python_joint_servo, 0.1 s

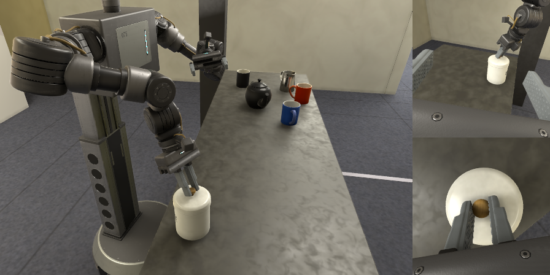R joints 109 57 -124 114 -62 -23 -17, 537 -431 144, 42 -16 -89, -35 -94 0, 19. L joints 43 30 -39 140 -41 -32 -110, 437 -1 335, 44 -90 -7, -89 -42 -17, 110. Torso joints 870. Camera 778 -965 651, -30 81 -51, 94 35 0
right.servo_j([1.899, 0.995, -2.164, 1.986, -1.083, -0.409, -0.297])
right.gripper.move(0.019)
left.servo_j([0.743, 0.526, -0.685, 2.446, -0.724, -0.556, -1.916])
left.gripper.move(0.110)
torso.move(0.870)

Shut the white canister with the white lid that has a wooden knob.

right.servo_j([1.875, 0.991, -2.168, 1.951, -1.065, -0.375, -0.327])
right.gripper.move(0.006)
left.servo_j([0.756, 0.519, -0.689, 2.433, -0.729, -0.555, -1.910])
torso.move(0.868)
